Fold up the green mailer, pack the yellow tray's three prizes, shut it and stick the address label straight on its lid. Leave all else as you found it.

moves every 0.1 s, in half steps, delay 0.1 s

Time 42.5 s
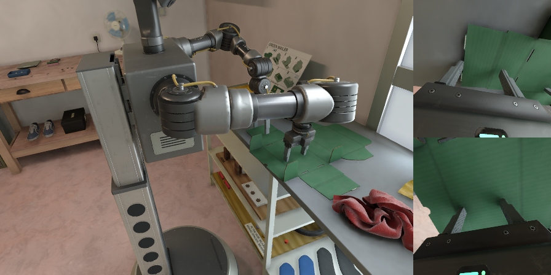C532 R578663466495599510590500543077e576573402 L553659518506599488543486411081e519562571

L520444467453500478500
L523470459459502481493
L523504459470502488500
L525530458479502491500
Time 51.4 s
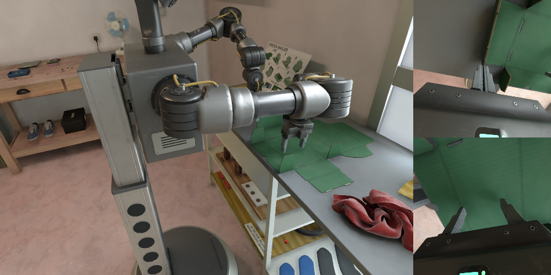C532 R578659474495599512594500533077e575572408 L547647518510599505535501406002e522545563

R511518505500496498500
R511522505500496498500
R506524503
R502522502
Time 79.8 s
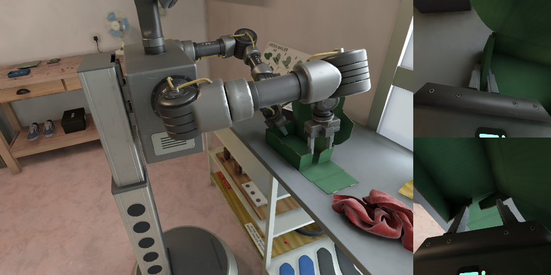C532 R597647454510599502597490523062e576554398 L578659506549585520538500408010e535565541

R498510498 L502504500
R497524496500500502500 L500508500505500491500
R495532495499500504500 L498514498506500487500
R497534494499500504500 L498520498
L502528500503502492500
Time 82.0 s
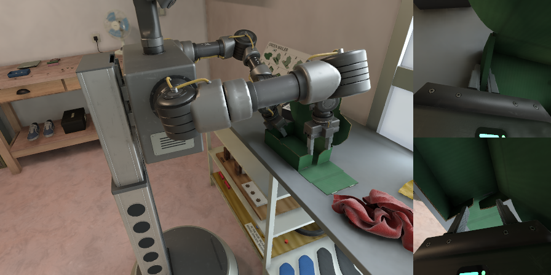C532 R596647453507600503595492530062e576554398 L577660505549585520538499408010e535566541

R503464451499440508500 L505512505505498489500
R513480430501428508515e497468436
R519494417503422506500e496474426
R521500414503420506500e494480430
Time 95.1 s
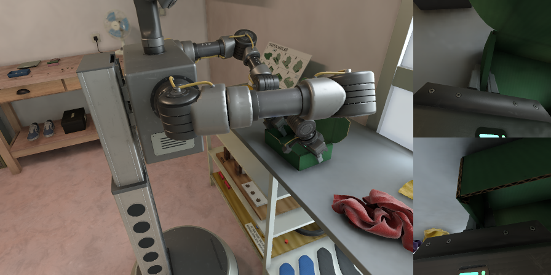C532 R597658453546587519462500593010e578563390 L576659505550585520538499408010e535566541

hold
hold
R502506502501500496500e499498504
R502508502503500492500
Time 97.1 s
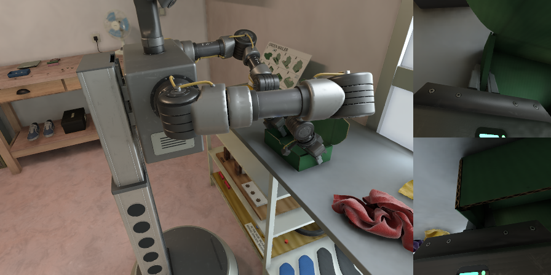C532 R597659453548586519463500593010e578565390 L576660505548585520539499408010e535566542

R506500501501500496500
R502500502 L502502502503500494500
R500490502503500492500 L500492502505500491500
R498482500505500489500 L500482500506502487500
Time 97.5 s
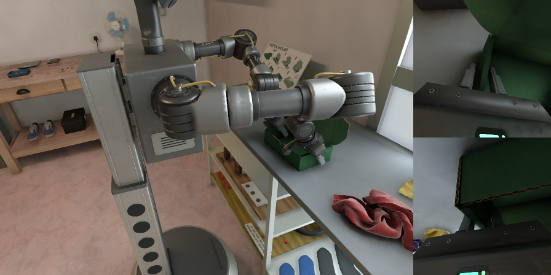C532 R598659453549585520463500593029e578564390 L576659505550584520539499408030e535566542

R498484500 L500484500
R500492498501500496500
R500498500 L500498500502500498500
hold
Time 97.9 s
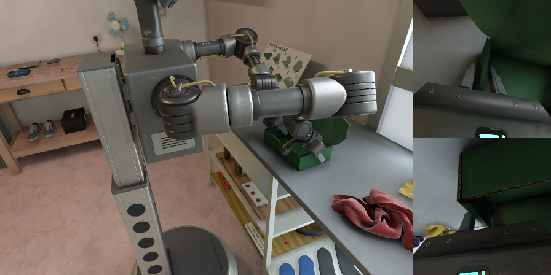C532 R598656453552582521463500593029e578563390 L576656505555581522538499407030e536564540

hold
hold
hold
R498500498 L494500501
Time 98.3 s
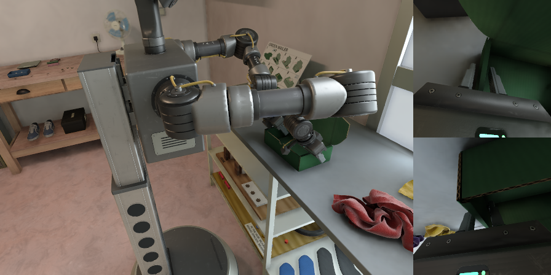C532 R598656453553582521463500593029e578563390 L576656505555581522538499407030e536564540

hold
hold
L498500500
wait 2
R485476494497500505500 L487476494499498506500e502454484
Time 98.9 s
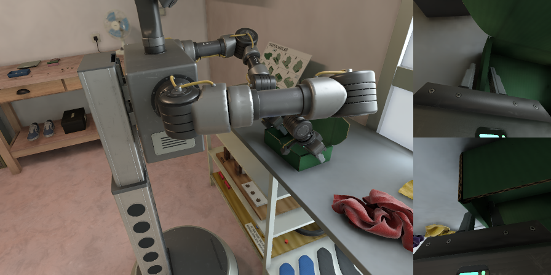C532 R597656453553582521462500593029e578563389 L576656505555581522538499407030e536564540

R472448490495498511500 L472450488496498515503e500420482
R459418483497500521500 L457422484491494521500e490392489
R457406478500504528500 L448414487487486524510e482396498
R471416480511512539500 L454432506483466521500e479420509
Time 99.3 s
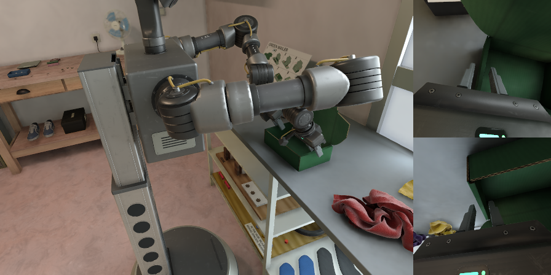C532 R592645451545587520462498593029e577555388 L570646503546586520540499409040e535552538

R492434483523522549500 L467462525480448515510e481456523
R508448485532530554500 L479486537479436511500e483468525
R513450488536532556500 L483492541479432509511e482474529
R511450488536532556500 L482490543479430509500e481484537
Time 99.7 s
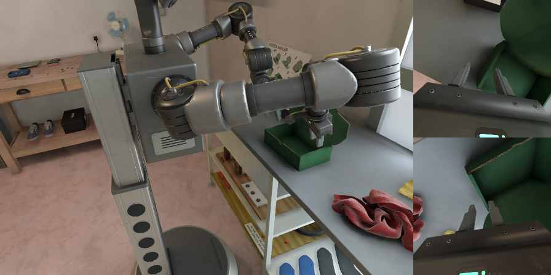C532 R590632448519594530481474595029e575547372 L564638508531593521569493428060e531540541

R509448489536532556500 L478492545477430509510e477498554
R511448492536532554500 L479492555477432509500
R515450494534532556500 L479498569479432509506
R518452500534530558500 L478502592481440509500
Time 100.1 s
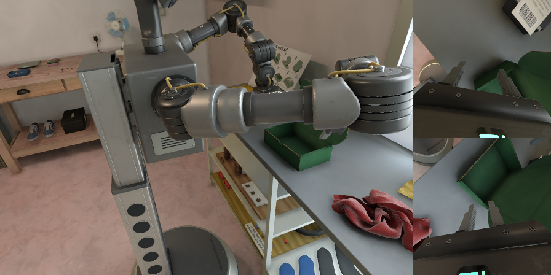C532 R592622446494586550516451586029e572551356 L560637518515597517595490470079e527538550

R521454503533528560500 L479506612485450508500
R521460509531526560500 L481512628489466506500
R524462515529524563500 L482516634492478503500e429512588
R527468519529520563500 L484518631494486503500
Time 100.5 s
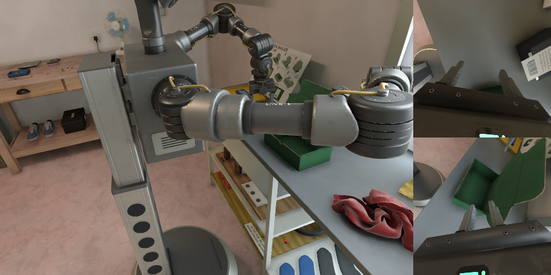C532 R597613446474566570552449568029e570558350 L556638540506599511600493501080e516542569

R529470522529518565500 L486516631496486503500
R532474526527516565500 L486516629496486503500
R534476530527516565500 L486518633496486501500
R535476532525514565500 L484518633496488501500
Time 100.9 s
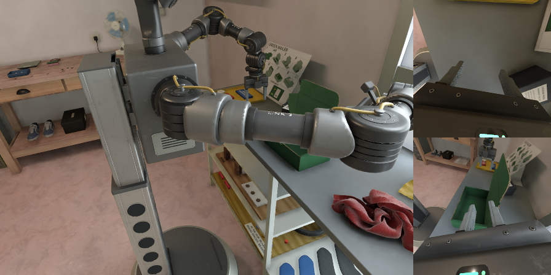C532 R603607451460537584579467552029e572569354 L553642566504600508599495511080e503545583

R534476530525514563500 L486518631496488501500
R534478526524512555500 L486516631496488503500
R527486519518510544500 L486516631496486503500
R516492510512506527500 L486516631496486503500e486532514
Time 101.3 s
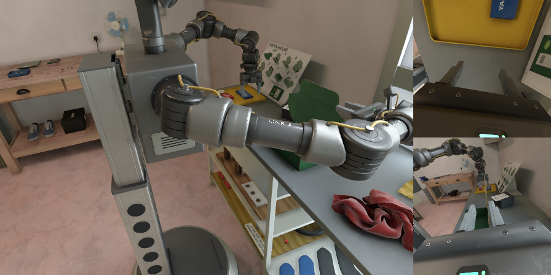C532 R610603456459506591591495541029e574582363 L550645592502600505598497519080e493550591

R505496503 L486516631496486501500e497542508
L485516627496488501500
L485516625496488503500
L489516609498488502500
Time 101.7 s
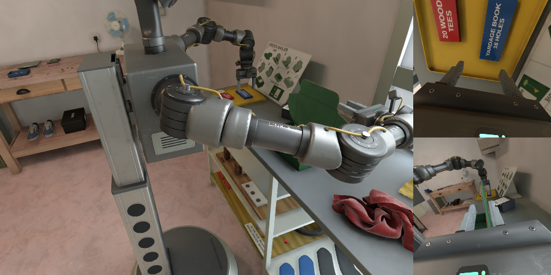C532 R611602457461500592592501539029e573586365 L546648618501600501596499528080e492557593

L494512588500490502500
L497506553e557552460
R500500500 Le529528478
hold
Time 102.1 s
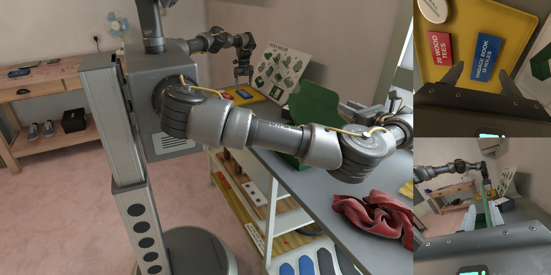C532 R611602457461500592592501539029e573586365 L545651633499600500594501533080e504567585

hold
hold
L502500500
R500500500500500500497
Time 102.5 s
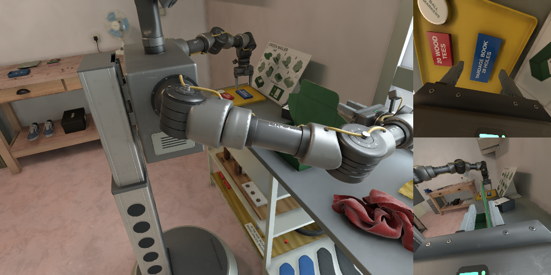C532 R611602457461500592592500539029e573586366 L545650633499600500594501533080e505568584

R497498506 L500510500504500501500
R492498515 L500524500508500503500
R486500528500500500496 L500538500515500504500
R485502534500502500495 L500546502519500505500
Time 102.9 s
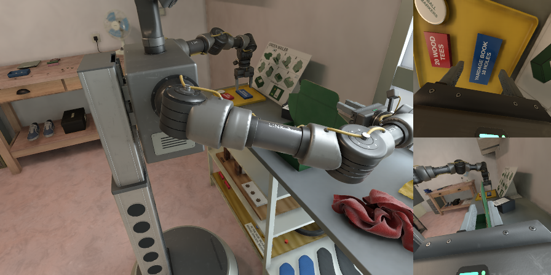C532 R610602459461500592592500539024e573587366 L545653633498600504594501533080e505569584

R484500532 L502542502519500505500
R487498526 L500534502515500506500
L502520500510500503500
hold
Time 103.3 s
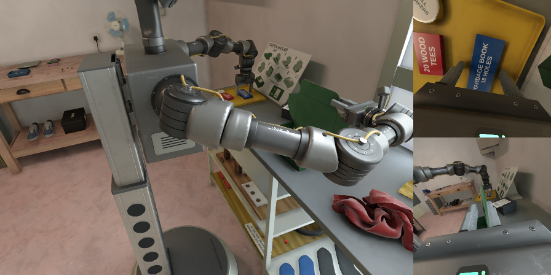C532 R607602465461500592592500539021e573590367 L545661633494599515594501533080e504572585

R500500500
R498500500500500498478 L498500500500500500475
hold
hold
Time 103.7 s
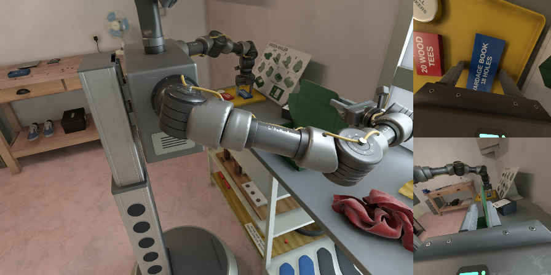C532 R607602465461500592592500539021e573590367 L545662633494598517594500533077e504572585

hold
hold
hold
L500498500500500500497
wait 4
L500496498
hold
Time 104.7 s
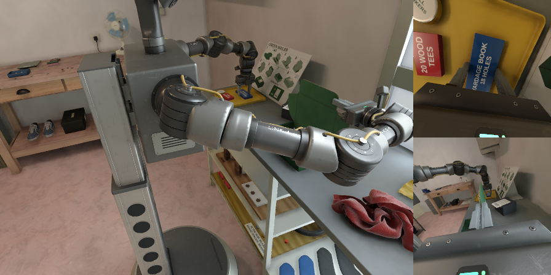C532 R607602465461500592592500539001e573590367 L545662633494598517594500533057e504572585

hold
hold
R504500501499500504500 L500476500
R511500505497500506500 L501454494
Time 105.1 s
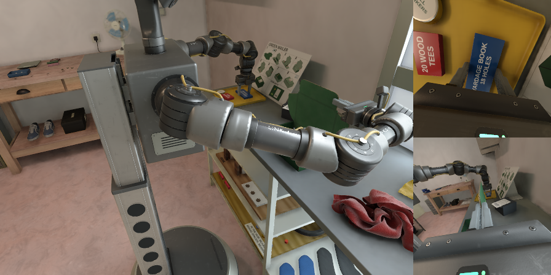C532 R607602465461500592592500539001e573590367 L545661633494598517594500533057e504572586

R515502506495500511500 L504436467
R517504506495500511500 L507438432
R517504506495500511500 L510450400500498500500
R515504506495500509500 L513468377e483458508
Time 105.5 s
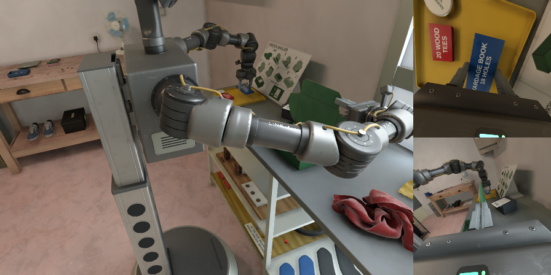C532 R610602466461500592592507539001e574588371 L546650625494598517594500533057e499563589

R508504503497500506500 L514480367e501460496
L513482363498498502500e518458483
L513482363e523464479
L513484363498496500500e532468471
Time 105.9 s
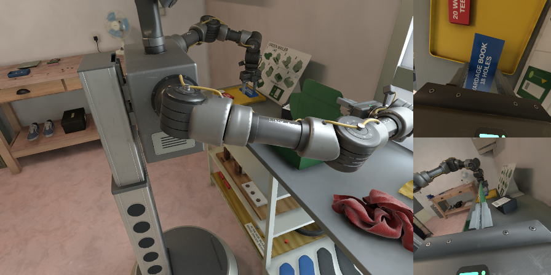C532 R612602467461500592592511539001e575586374 L549646599494598517594500535057e497555589

L513484363e543470462
L516484365e548470455
L515484363498498502500e555464444
L513484363e558470437
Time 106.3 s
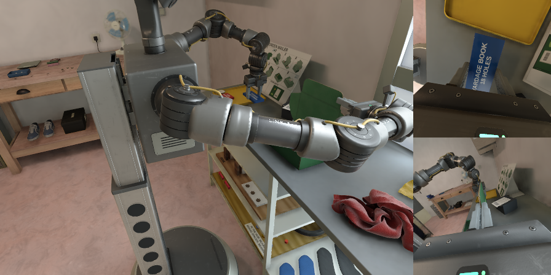C532 R611602467461500592592511539001e575586374 L552642573494598517593500536057e504548583

L513482363500498502500e559472431
L515482363500498500500e560470421
L516482365e557474417
L516484367498498500500e555482414
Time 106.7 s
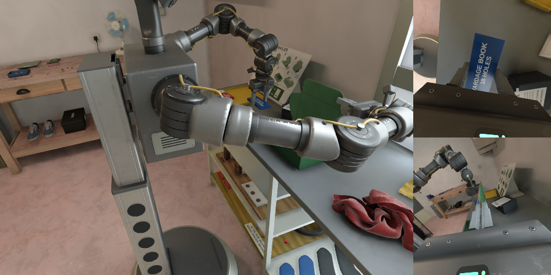C532 R612602467461500592592511539001e575586374 L555639546493598517593500538057e516542569

L520486370e552490412
L529490373498498500500e552482394
L540496377e549486386
L548498380500498500500
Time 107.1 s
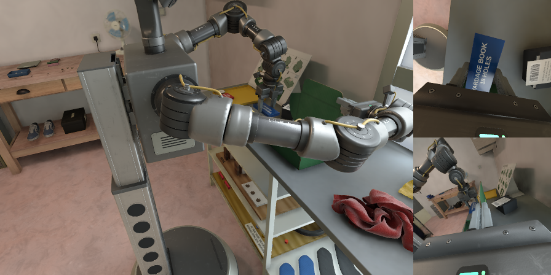C532 R612602467461500592592511539001e575586374 L560637521493598516592500539057e527539551

L551500386
L553502388
L555504387
L555506387
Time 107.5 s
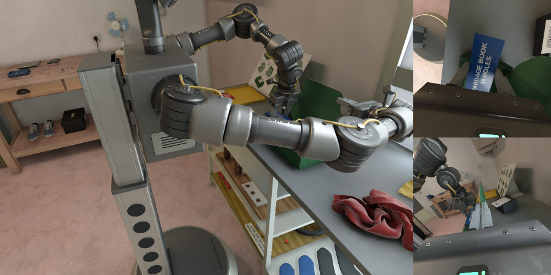C532 R612602467461500592592511539001e575586374 L570637498492598516592500540057e535540529

L552514394e511530371
L546528407
L530554441
L515580474
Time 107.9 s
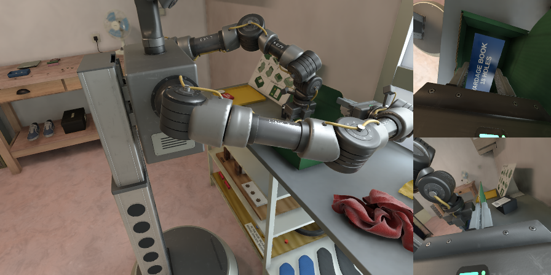C532 R611602467461500592592511539001e575587374 L579641478492598516592501539057e538547503

L504594499
L501592506
L500568502
L500542500500500500512
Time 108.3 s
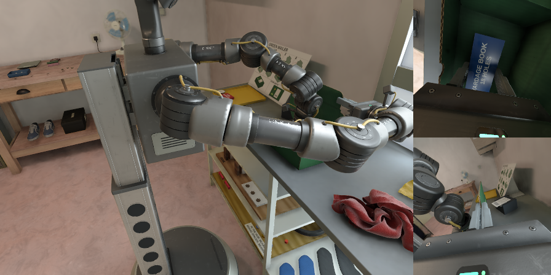C532 R612602467461500592592511539001e575587374 L580658477492598516592501539057e539561497

L500518500
hold
hold
hold
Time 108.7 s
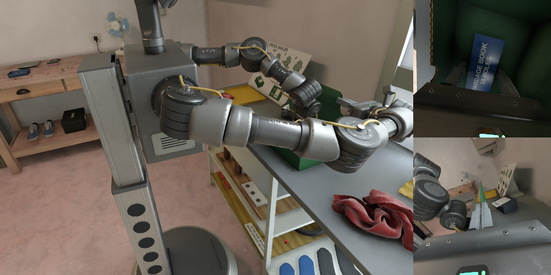C532 R611602467461500592592511539001e575587374 L580662477492598516592501539069e539565496

hold
hold
hold
L502502500
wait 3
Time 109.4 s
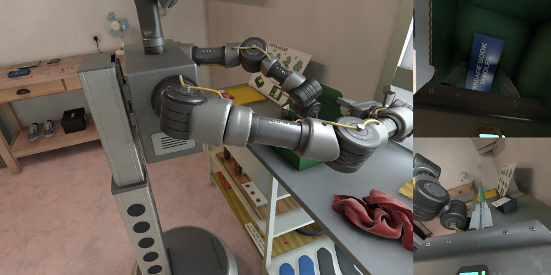C532 R611602467461500592592511539001e575587374 L580662477493598516592501539069e539566496

L500472500
L498440502
L497406505
L490394514498500498497
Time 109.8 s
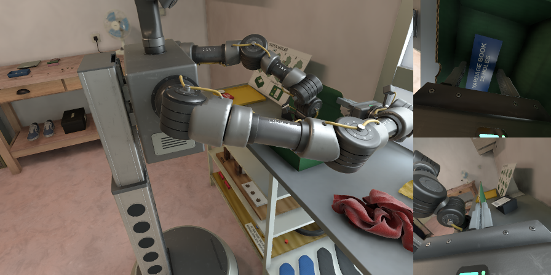C532 R612602467461500592592511539001e575587374 L581657477493598516592500539069e539562497

L476408544494500497500
L460436576487500496500
L447466602483500496500
L443482613483500494496e464468679
